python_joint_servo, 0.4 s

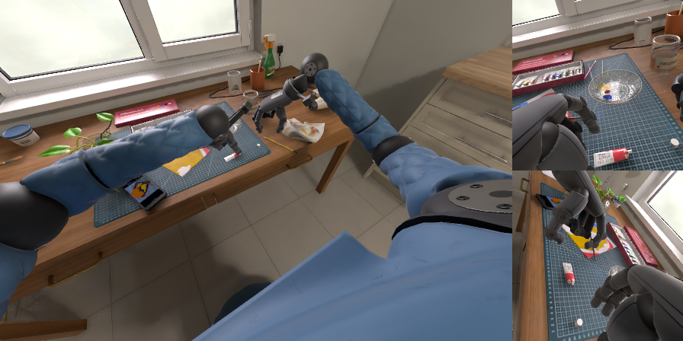R joints 52 49 -20 96 76 -85 -26, 580 -331 102, 0 0 -100, 65 76 0, 47, tips 17 15 123, 26 78 125, 6 78 124, -13 40 67. L joints 91 -7 -88 76 44 -76 108, 582 -180 87, 1 -39 -92, -97 -22 9, 28, tips 17 -15 108, 27 -77 109, 6 -44 75, -13 -40 66. Torso joints 233. Camera 176 -41 477, 54 -32 -78, -50 -86 0
right.servo_j([0.906, 0.854, -0.352, 1.668, 1.334, -1.475, -0.456])
right.gripper.move(0.047)
right.move_thumb(0.017, 0.015, 0.123)
right.move_index(0.026, 0.078, 0.125)
right.move_middle(0.006, 0.078, 0.124)
right.move_ring(-0.013, 0.040, 0.067)
left.servo_j([1.592, -0.121, -1.531, 1.329, 0.765, -1.322, 1.888])
left.gripper.move(0.028)
left.move_thumb(0.017, -0.015, 0.108)
left.move_index(0.027, -0.077, 0.109)
left.move_middle(0.006, -0.044, 0.075)
left.move_ring(-0.013, -0.040, 0.066)
torso.move(0.233)

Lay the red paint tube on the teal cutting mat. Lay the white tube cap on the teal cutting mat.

right.servo_j([0.897, 0.898, -0.316, 1.698, 1.379, -1.505, -0.450])
right.gripper.move(0.046)
right.move_thumb(0.017, 0.016, 0.123)
left.servo_j([1.609, -0.072, -1.509, 1.435, 0.781, -1.381, 1.909])
left.gripper.move(0.029)
left.move_thumb(0.018, -0.015, 0.109)
